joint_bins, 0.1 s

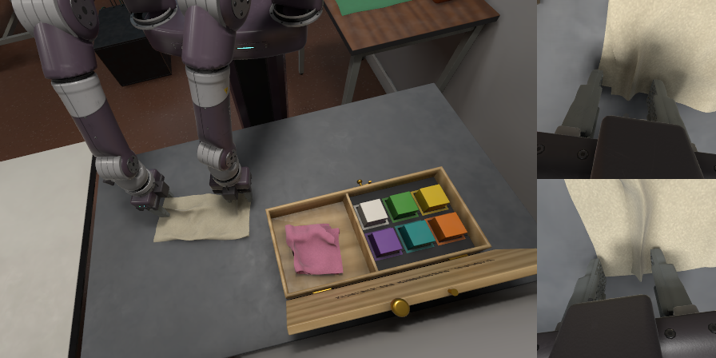R joints -5 53 33 68 0 25 -92, 495 -149 802, 0 0 -100, 99 13 0, 48. L joints -18 51 33 76 -1 20 27, 452 60 801, 0 0 -100, 13 -99 0, 48. Torso joints 765. Base. Camera 732 252 1475, -45 -15 -88, -13 99 -10

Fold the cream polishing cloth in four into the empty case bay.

128 124 128 131 128 129 127 120 128 124 128 130 129 129 127 118 128 128 128 128
